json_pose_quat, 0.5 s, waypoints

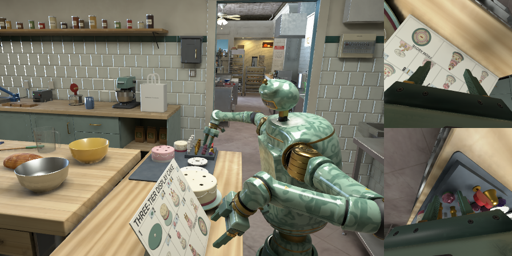R 383 -659 50, 32 22 -92, -58 82 0, 42. L 401 401 134, 51 -28 -81, -3 94 -34, 80. Base. Camera 473 1105 637, 1 -97 -26, -100 -1 1
{"right": {"position": [0.383, -0.659, 0.050], "rotation": [0.188, -0.297, 0.934, 0.058], "gripper": 0.042}, "left": {"position": [0.401, 0.401, 0.134], "rotation": [0.258, -0.059, 0.950, -0.165], "gripper": 0.080}, "base": [0.000, 0.000, 0.000]}

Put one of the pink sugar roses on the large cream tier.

{"right": {"position": [0.384, -0.659, 0.048], "rotation": [0.184, -0.297, 0.935, 0.065], "gripper": 0.000}, "left": {"position": [0.401, 0.402, 0.134]}}
